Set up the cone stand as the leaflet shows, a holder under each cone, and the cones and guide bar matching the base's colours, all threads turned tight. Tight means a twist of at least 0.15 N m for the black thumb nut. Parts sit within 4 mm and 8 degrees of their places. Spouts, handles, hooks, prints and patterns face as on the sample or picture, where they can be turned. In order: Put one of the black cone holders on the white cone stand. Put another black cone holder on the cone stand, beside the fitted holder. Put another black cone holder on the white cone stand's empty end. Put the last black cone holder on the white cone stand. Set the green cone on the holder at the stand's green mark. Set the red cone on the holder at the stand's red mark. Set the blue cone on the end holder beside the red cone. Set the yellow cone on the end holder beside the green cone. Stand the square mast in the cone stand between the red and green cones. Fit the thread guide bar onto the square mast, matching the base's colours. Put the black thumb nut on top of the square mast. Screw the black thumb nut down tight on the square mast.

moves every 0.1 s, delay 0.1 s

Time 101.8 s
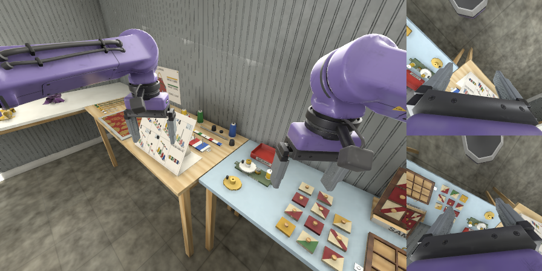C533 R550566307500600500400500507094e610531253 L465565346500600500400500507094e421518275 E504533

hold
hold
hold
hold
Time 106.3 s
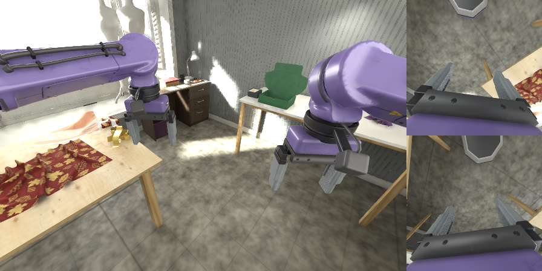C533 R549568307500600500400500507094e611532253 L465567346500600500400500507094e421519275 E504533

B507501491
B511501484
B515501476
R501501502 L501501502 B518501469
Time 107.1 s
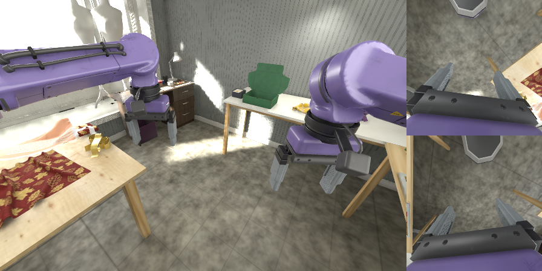C533 R550568307500600500400500507094e611532253 L466566346500600500400500507094e421519275 E504533

R501500501 B536498437
B539497433
L501500501 B542497429
L502500501 B545496427
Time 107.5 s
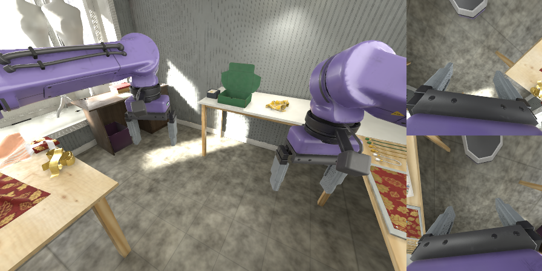C533 R550568307500600500400500507094e611532253 L466567346500600500400500507094e421519275 E504533

R501500500 B548496424
B550495421
B552495420
B554494417
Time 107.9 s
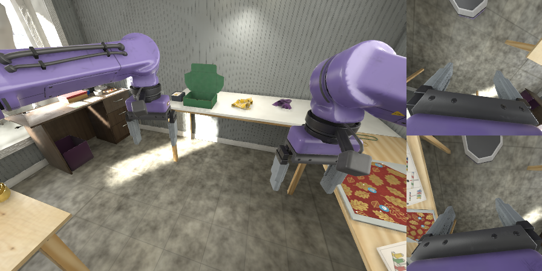C533 R550568307500600500400500507094e611532253 L466567346500600500400500507094e422519275 E504533

B556494416
B558494416
B560493416
R501500500 B561493414
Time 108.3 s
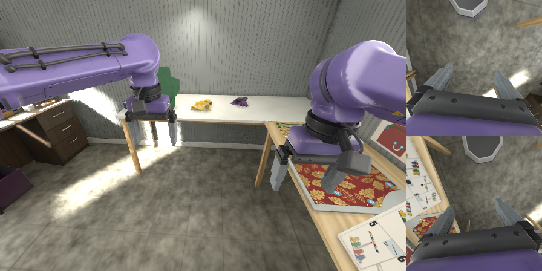C533 R550568307500600500400500507094e610532253 L466567346500600500400500507094e420519270 E504533

B562493414
B563493415
B564493413
B564493413
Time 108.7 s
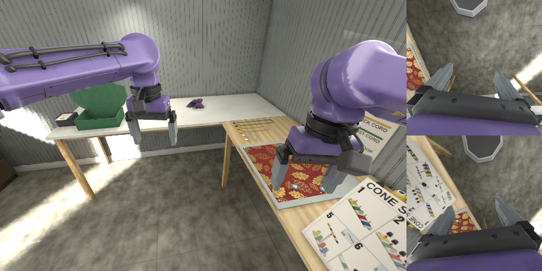C533 R550568307500600500400500507094e610532253 L466567346500600500400500507094e419519269 E504533

B564493413
B564493412
B563493412
B563494413
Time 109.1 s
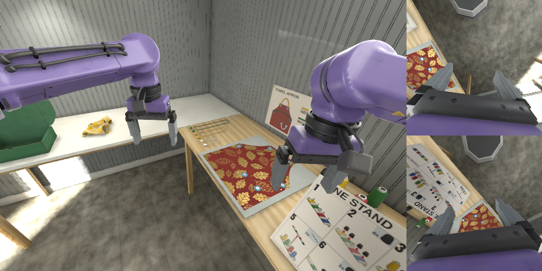C533 R550568307500600500400500507094e612532253 L466567346500600500400500507094e422519275 E504533

B562494416
B561494417
B560494418
B559495421
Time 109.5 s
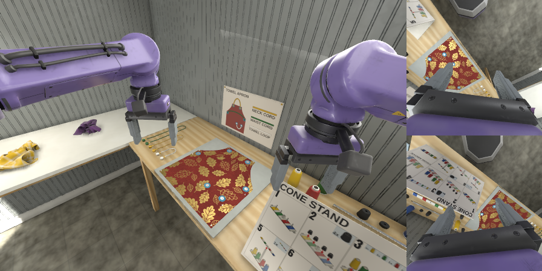C533 R550568307500600500400500507094e612532253 L466567346500600500400500507094e422519275 E504533

B558495424
B556495426
B554496429
B551496433
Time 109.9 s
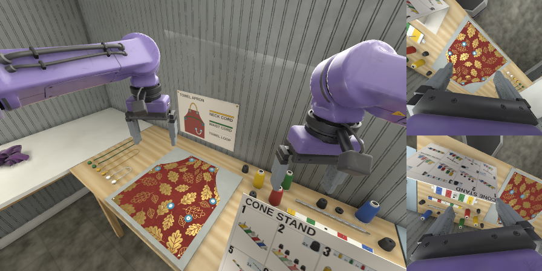C533 R550568307500600500400500507094e611532252 L466567346500600500400500507094e421519275 E504533

B549497435
B547497438
R500500499 B545497442
B542498445
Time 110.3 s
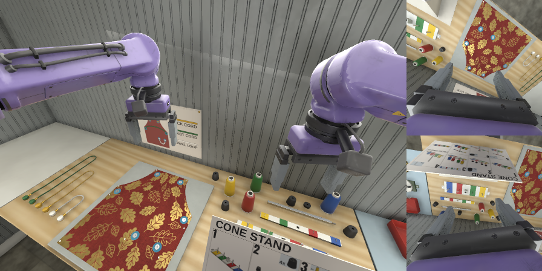C533 R550568307500600500400500507094e610532253 L466567346500600500400500507094e420519271 E504533

B539498450
L499499499 B535498455
B532499458
B529499464
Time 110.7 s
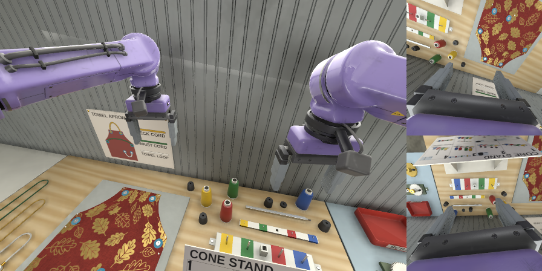C533 R550568307500600500400500507094e611532253 L466567346500600500400500507094e421519275 E504533

B527499468
L499500499 B523500471
B520500477
B516500480
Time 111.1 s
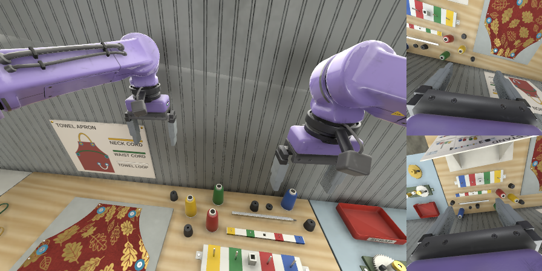C533 R550568307500600500400500507094e611532252 L465567346500600500400500507094e421519275 E504533

R499499499 B512500483
B508500488
B505500492
hold
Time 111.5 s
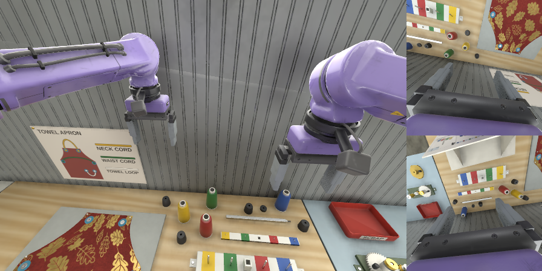C533 R550568307500600500400500507094e611532253 L466567346500600500400500507094e421519275 E504533

R499500499 L499500499
hold
hold
hold
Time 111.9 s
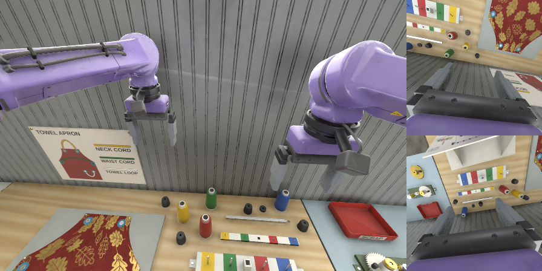C533 R550568307500600500400500507094e611532253 L465567346500600500400500507094e421519275 E504533

hold
hold
hold
E499501
E486510
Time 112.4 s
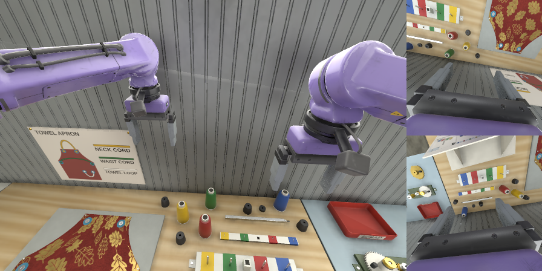C533 R549568307500600500400500507094e611532253 L465567346500600500400500507094e421519275 E504533

E459530
E427553
E404570
E401572
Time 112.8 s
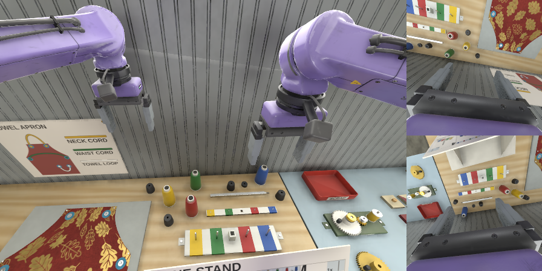C543 R530564318500600500401500484094e602529280 L439563337500600500401500484094e412515258 E491543

E421557
hold
hold
hold
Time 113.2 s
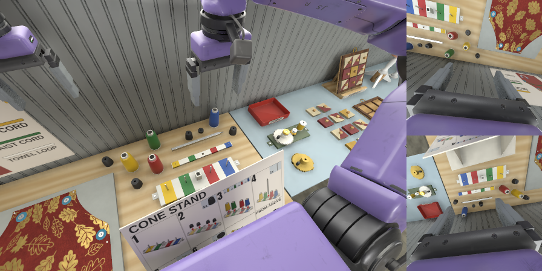C554 R505560326500600500409500459094e585525308 L413559320500600500409500459094e407511237 E475554

hold
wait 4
R499504501499499500500
R496511503496497500500e497499501
R494520507493495500500e493498502
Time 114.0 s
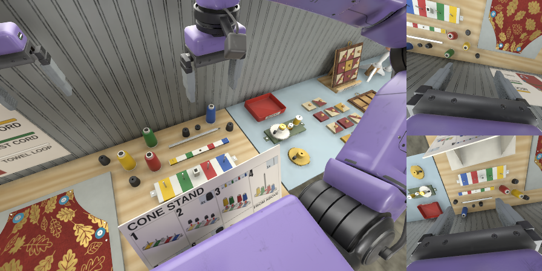C554 R504561326500600499409500458094e584525309 L412559320500600500409500458094e407511236 E475554

R491529511490493500500e490496503
R491539516489491501500e488497505
R491548521488490503500e486497505
R494556527489490504500e484497505
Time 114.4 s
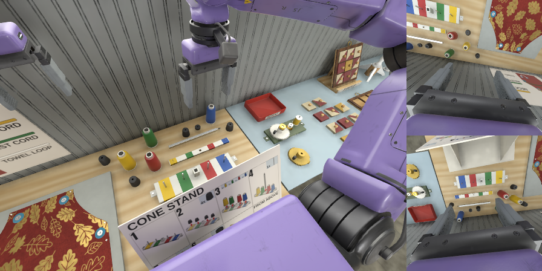C554 R502569329500599490413495452094e581524310 L412559320500600500409500458094e407511236 E475554

R499561534492489506500e482497506
R506564540495489506500e482497506
R514566546499489507500e482497505
R524566551503489506500e482498505
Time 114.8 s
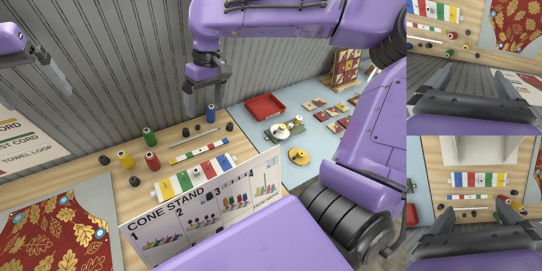C554 R501592342497597477421484441094e574523313 L412559320500600500409500458094e407511236 E475554

R534563554507489505500e483498504
R542556555511488503500e484497503
R548547553513488500500e485497502
R550538548514488498500e486497501
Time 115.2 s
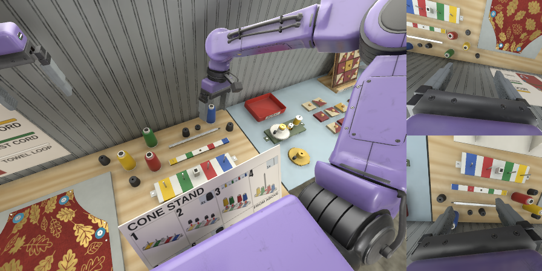C554 R513613359494598483431484430094e568522314 L412559320500600500409500458094e407511236 E475554

R547529542513489497500e488498500
R541520534511490497500e490498500
R531512525508493497500e493498500
R520506515505496497500e495498500
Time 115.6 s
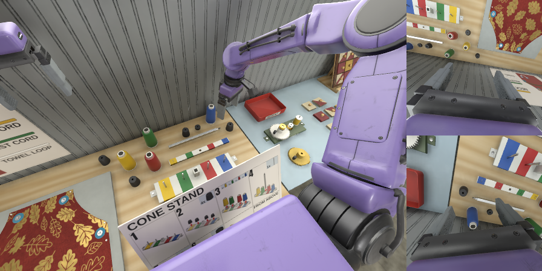C554 R528622373498600496440496420094e565522314 L412559320500600500409500458094e407511236 E475554

R510503507503498498500
hold
hold
hold
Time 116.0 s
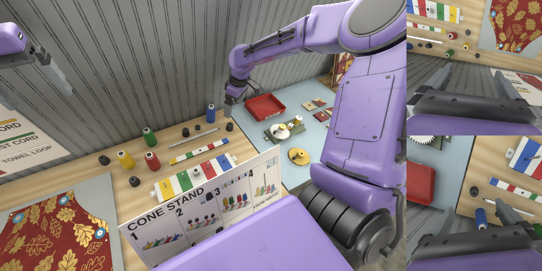C554 R532624376500600500442500418094e564522314 L412559320500600500409500458094e407511236 E475554

hold
L499502501
L496511503501500501500
L491527507502500502500
L486545511504500503500
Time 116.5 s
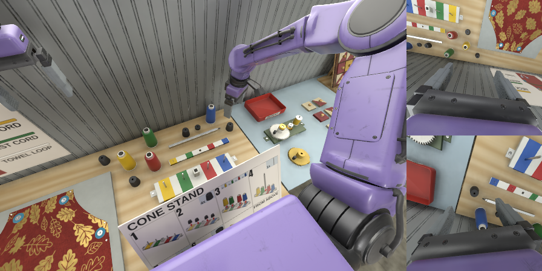C554 R532624376500600500442500419094e564522314 L411561320500600501409500458094e407512236 E475554

L481562514506502503500
L479574515508505504500
L480582513509508505500
L485583511511512505500
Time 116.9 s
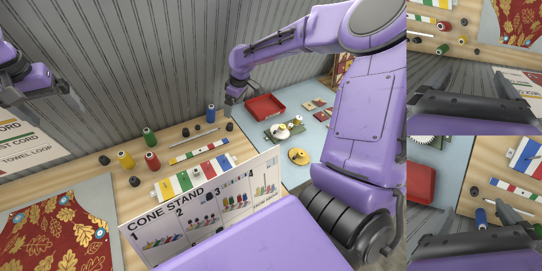C554 R532624376500600500442500419094e564522314 L405585325495600509408499462094e401517238 E475554

L492578507511514504500
L499567504511516502500
L504554501510515501500
L505537499508511500500
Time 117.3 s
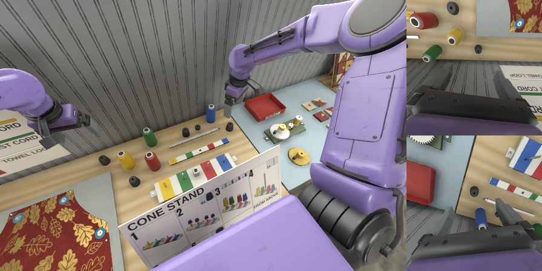C554 R532624376500600500442500419094e564522314 L403609327494598521403499478094e394523239 E475554

L504521499505507500500
hold
hold
hold
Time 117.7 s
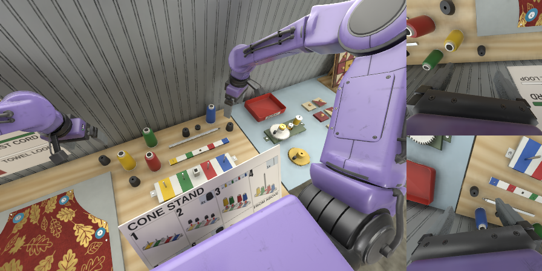C554 R532624376500600500442500419094e564522314 L404615327496596526401500484094e393524239 E475554

L500500500
hold
L499503500500501500500
L497507502500503500500
L493516505500507500500
L488527509500511500500
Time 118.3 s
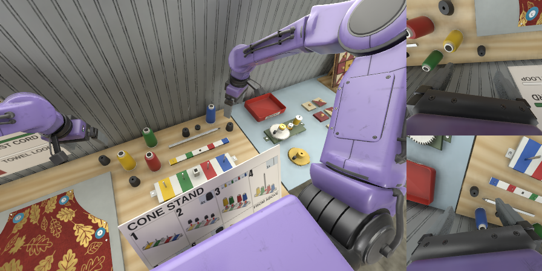C554 R532624376500600500442500419094e564522315 L403617328496597526401500487094e392526240 E475554

L484539511500515500468
L482548513500517500500e482539516
L484548511500515500500
L489543507500510500500
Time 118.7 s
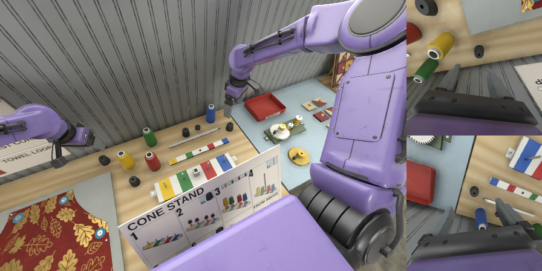C554 R532624376500600500442500419094e564522314 L398631332501597526400500505062e387537245 E475554

L495533503
L499524501
L500515500
L500508500
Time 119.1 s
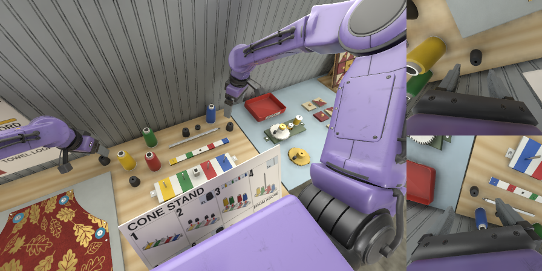C554 R532624376500600500442500419094e564522314 L396641333502597526400500509062e386543249 E475554

hold
hold
L500500500500501500500
hold
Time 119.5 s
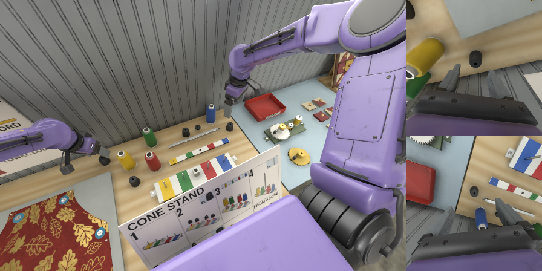C554 R532624376500600500442500419094e564522314 L396642333502597526400500509062e386543249 E475554

hold
hold
L500504499
L500508498
L499517498
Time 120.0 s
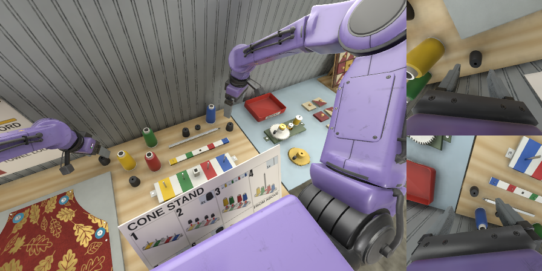C554 R532624376500600500442500419094e564522314 L396643333502597526400500510062e386544249 E475554

L499522499
L499524499
L500522499e499513506
L500517500
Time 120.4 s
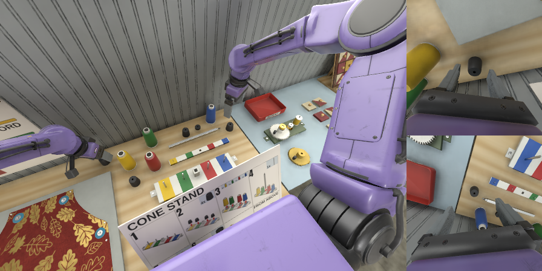C554 R532624376500600500442500419094e564522314 L396650332503597525400500510062e386547252 E475554

L500513500
hold
hold
hold
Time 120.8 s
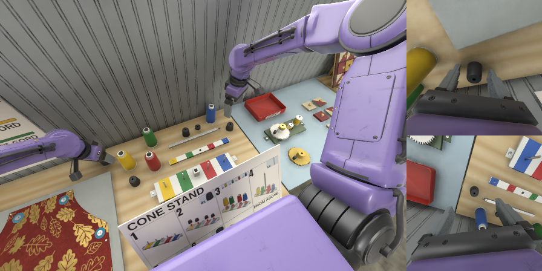C554 R532623376500600500442500419094e564522314 L396654332503597526400500510062e386549253 E475554

L500500500500500500460
L500500500500500500460
L500500500500500500460
L500500500500500500490
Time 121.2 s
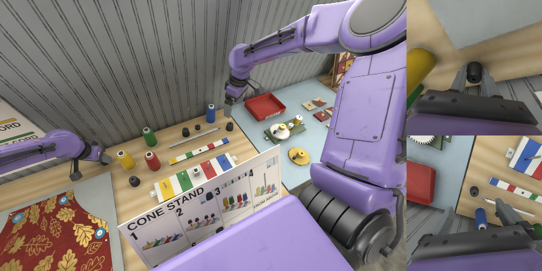C554 R532623376500600500442500419094e564522314 L396654332503597526400500510034e386549253 E475554

L500500500500500500490
L500500500500500500490
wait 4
L500494499
L502488497
L508480488500501500500
L517476477500502500500
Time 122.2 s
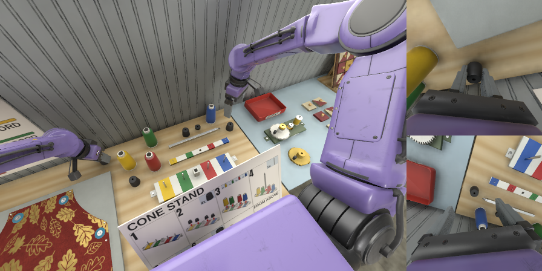C554 R532623376500600500442500419094e564522314 L397651331503597526401500510033e386547251 E475554

L527475464500504500500e499469476
L535479454500505500500e501467473
L542483450499506500500e504468475
L547485451499506500500e509468480
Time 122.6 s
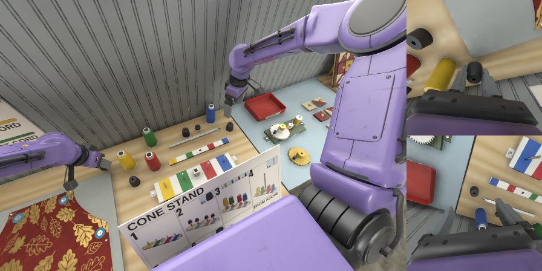C554 R532624376500600500442500419094e564522314 L407643318504596526401500515033e386536243 E475554

L552485456499506500500
L557485462499507500500
L561486470499507499500
L564486479499507499500e529477510
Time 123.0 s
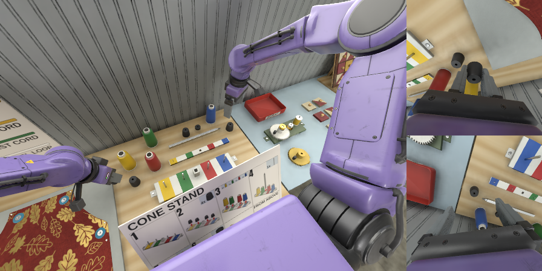C554 R532624376500600500442500419094e564522315 L425638305505597526403499522033e393525240 E475554

L566486488500507499500e532481516
L568486496500507500500e535485521
L567487502500507500500
L565488506500506499500
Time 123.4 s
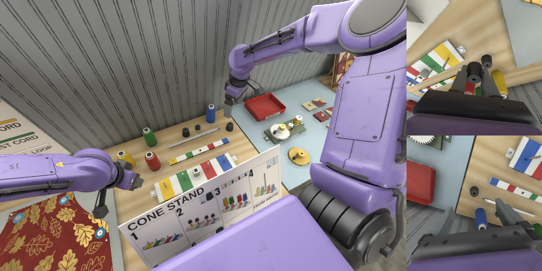C554 R532624376500600500442500419094e564522314 L448633302507597525405499530033e405519246 E475554

L555493507500505499500
L543499506500504499500
L526506504
L512510502e510505513
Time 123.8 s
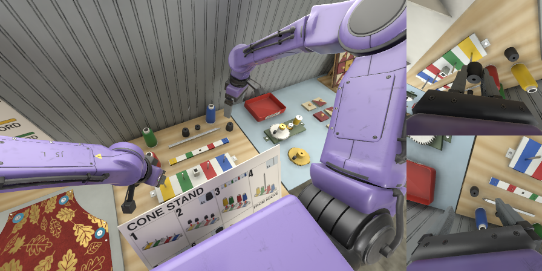C554 R532624376500600500442500419094e564522314 L463632304508597524406499535033e415518253 E475554

L504509500
L500505500
hold
hold
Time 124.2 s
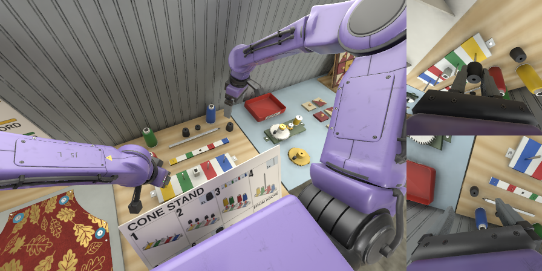C554 R532624376500600500442500419094e564522314 L464634304509597524406500535033e416519255 E475554

L500500500
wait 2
L500504500
L500509500
L500514500
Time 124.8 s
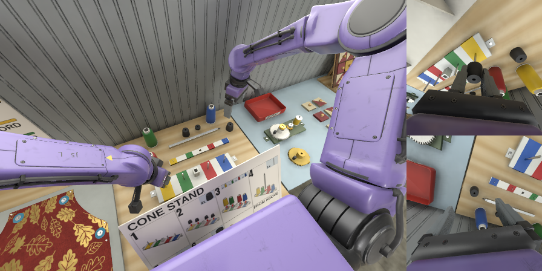C554 R532624376500600500442500419094e564522315 L464636304509597524406500535033e417519256 E475554

L500518500
L500523500
L500528500
L500528500e519510517
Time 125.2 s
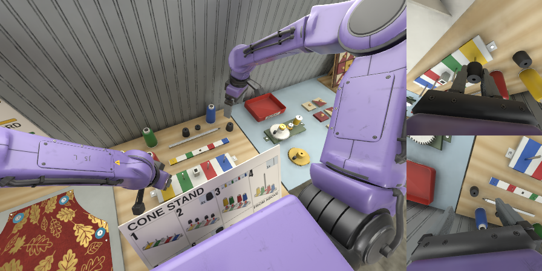C554 R532624376500600500442500419094e564522314 L464642304509597524406500535033e420520259 E475554

L500524499
L500518500
L500513499
L500508499
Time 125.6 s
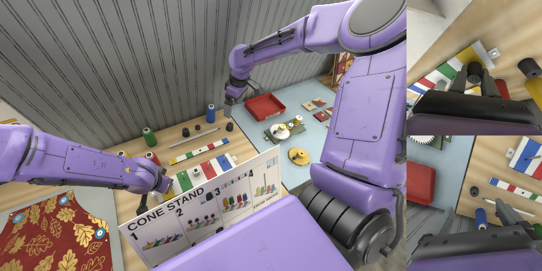C554 R532624376500600500442500419094e564522314 L464650304509597524406500535033e427524265 E475554

hold
L500501500
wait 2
L500501500500500500519
hold
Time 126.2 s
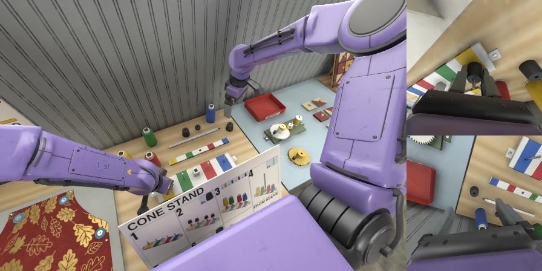C554 R532624376500600500442500419094e564522315 L464651304509597524406500535033e428525265 E475554

hold
hold
L500496500
L500490500
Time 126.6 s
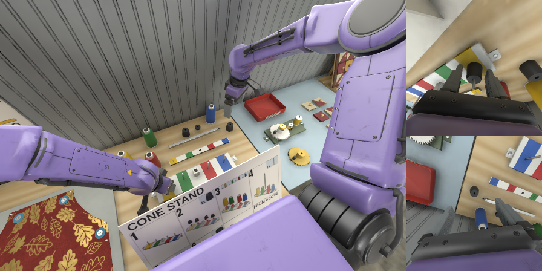C554 R532624376500600500442500419094e564522314 L464651304509597524406500535052e428525265 E475554

L497479501500501500500
L492467501498504501500
L483459503496508502500e445497473
L471457504493514503500e432507470
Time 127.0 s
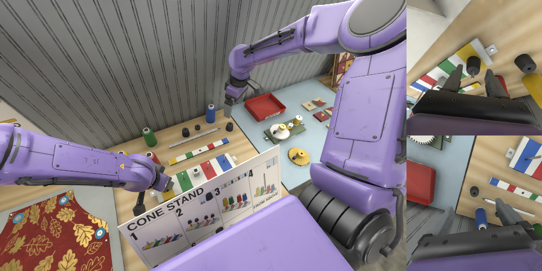C554 R532624376500600500442500419094e564522314 L462642305509597523408499538052e418521259 E475554

L462463505491518504500e434515471
L457471505490521505500e446519475
L456481505490522506510
L455488506491522507500
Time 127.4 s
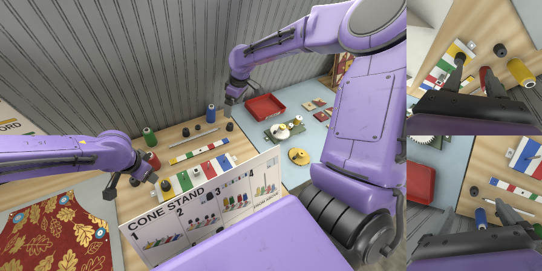C554 R532624376500600500442500419094e565522314 L449630306507599511419500558062e399527251 E475554

L456499506492521507500
L459513506493519507500
L469524505494514505500
L481530503
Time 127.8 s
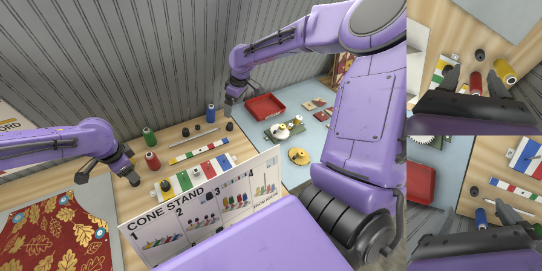C554 R532623376500600500442500419094e564522314 L435633308502600501434500575062e394532250 E475554

R500500500 L492528502499504502500e498516512
L498524500
L500516500
hold
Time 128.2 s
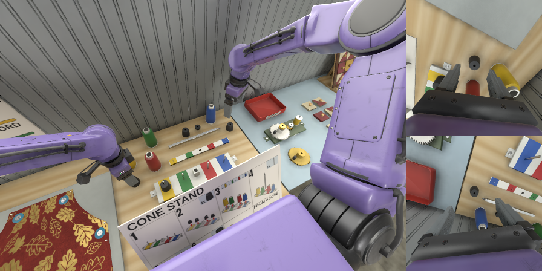C554 R532623376500600500442500419094e564522314 L433641309500600500437500577062e393537254 E475554

hold
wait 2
L500504499
L500508499
L499517499
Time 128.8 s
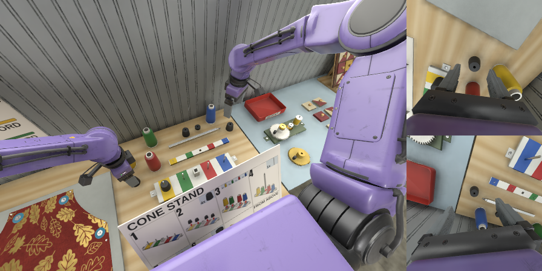C554 R532624376500600500442500419094e564522314 L433643309500600500436500577062e393538255 E475554

L499523500
L499525500
L500522501
L500517500
